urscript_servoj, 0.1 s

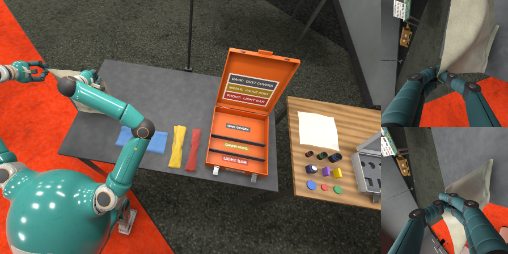R joints 152 56 -64 94 82 -96 -103, 563 -44 401, 74 13 -66, -68 15 -72, 0, tips 0 2 143, 12 -2 144, -12 3 146. L joints 140 76 -49 102 -95 99 -116, 556 195 403, 74 -14 -66, -67 -17 -72, 0, tips 0 0 144, 12 -5 147, -12 -4 147. Torso joints 316. Base. Camera 22 -550 1124, 46 4 -89, 17 -98 5
servoj([2.6609, 0.9771, -1.1097, 1.6388, 1.4247, -1.6769, -1.8049]) # right
rq_move(255) # right
set_thumb([0.000, 0.002, 0.143]) # right
set_index([0.012, -0.002, 0.144]) # right
set_middle([-0.012, 0.003, 0.146]) # right
servoj([2.4457, 1.3327, -0.8492, 1.7819, -1.6621, 1.7263, -2.0288]) # left
rq_move(255) # left
set_thumb([0.000, 0.000, 0.144]) # left
set_index([0.012, -0.005, 0.147]) # left
set_middle([-0.012, -0.004, 0.147]) # left
set_torso([0.316])
set_base([0.000, 0.000, 0.0000])

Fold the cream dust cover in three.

servoj([2.6450, 0.9786, -1.1133, 1.6037, 1.4066, -1.6560, -1.8447]) # right
set_thumb([0.000, 0.025, 0.126]) # right
set_index([0.012, -0.018, 0.135]) # right
set_middle([-0.012, -0.019, 0.134]) # right
servoj([2.4409, 1.3045, -0.8621, 1.7415, -1.6910, 1.7106, -2.0478]) # left
rq_move(254) # left
set_thumb([0.000, -0.026, 0.126]) # left
set_index([0.012, 0.018, 0.134]) # left
set_middle([-0.012, 0.019, 0.134]) # left
set_base([-0.013, 0.005, 0.0000])
